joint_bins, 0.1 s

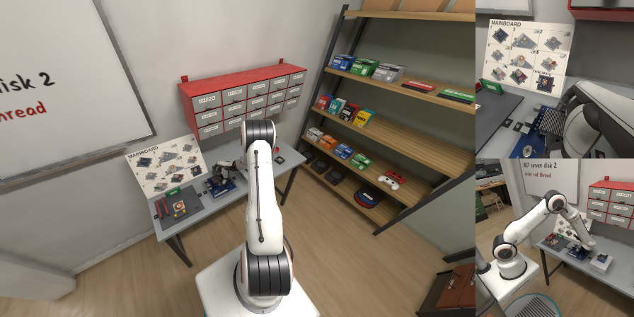R joints 30 51 101 -81 -48 97, 653 -112 35, 0 50 -86, 100 1 1, 33, tips 22 30 161, 22 103 162, 9 64 89, -14 61 79, -31 59 72. Torso joints 578. Base. Camera 12 112 881, 61 -37 -70, -52 -85 0

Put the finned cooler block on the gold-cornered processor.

128 128 128 128 128 128 33 128 128 128 128 128 128 128 128 128 128 128 128 128 128 128 128 128 128 128
